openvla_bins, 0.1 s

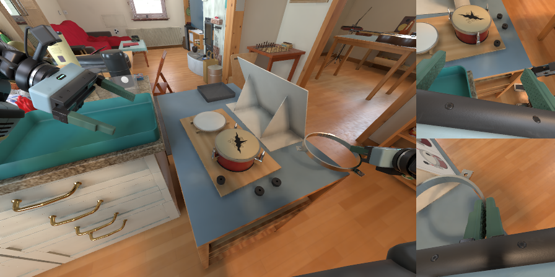R 504 36 474, 5 -15 99, 100 7 -4, 4. L -206 -65 328, 83 37 43, 0 76 -65, 110. Base. Head -7 44. Camera 454, 0 -72 -69

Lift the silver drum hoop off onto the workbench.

128 138 138 128 128 128 0 128 128 128 128 128 128 255 128 128 128 128 128
